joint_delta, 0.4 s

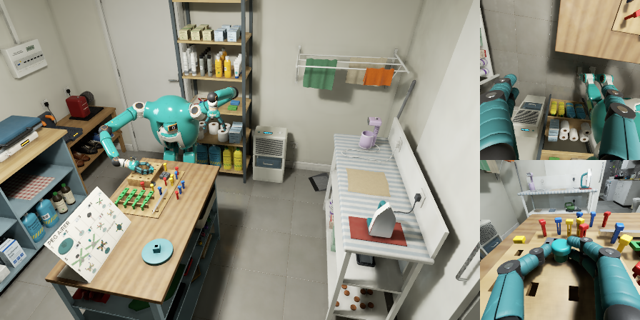R joints 91 55 -84 77 -1 47 164, 563 -9 916, -3 97 -24, 100 3 0, 23, tips 0 -21 145, 12 19 146, -12 20 147. L joints 69 126 -24 112 -52 102 -66, 320 420 1130, 0 0 -100, 0 -100 0, 126, tips 0 75 145, 12 -74 147, -12 -74 147. Torso joints 422. Base. Camera 2187 829 2201, -81 -10 -58, -11 99 -2

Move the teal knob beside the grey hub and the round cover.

R501503499502499501502522t500489500i500514500m500514499 B500500500
